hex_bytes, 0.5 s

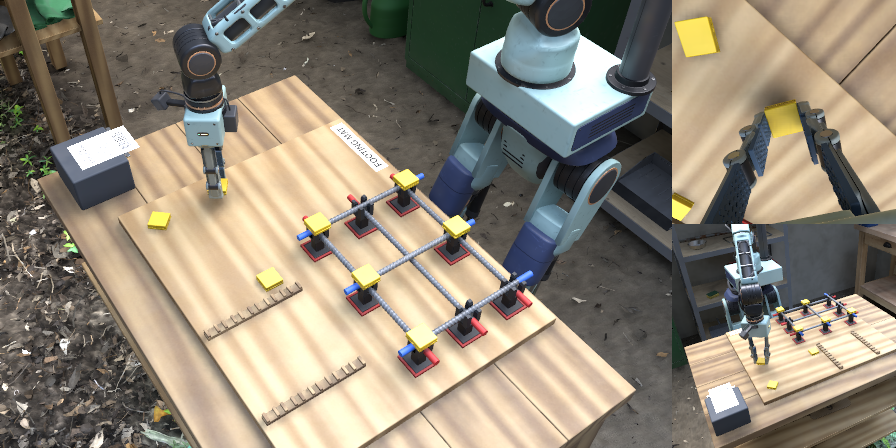R -216 978 1011, 0 100 0, 1 0 100, 33. Base. Camera 1893, 0 73 68, 100 0 0

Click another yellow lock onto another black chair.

2BA698671810807495D42800800800
